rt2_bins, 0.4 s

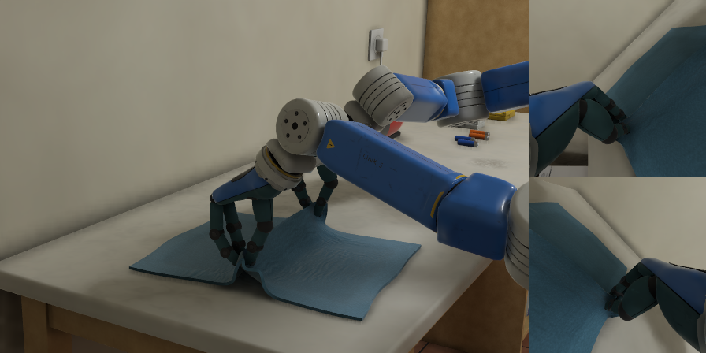R 632 -25 45, 4 -1 -100, 96 -29 4, 0, tips 16 29 123, 21 44 123, 4 43 123. L 699 208 44, 3 0 -100, -96 29 -3, 0, tips 16 -29 123, 21 -45 124, 4 -44 124. Base. Camera 484 1251 446, 16 -95 -26, -98 -18 2

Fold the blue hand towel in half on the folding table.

0 167 126 187 123 112 128 255 128 128 128 128 128 128 128 128 128 168 123 187 123 111 128 255 128 128 128 128 128 128 128 128 128 128 128 128
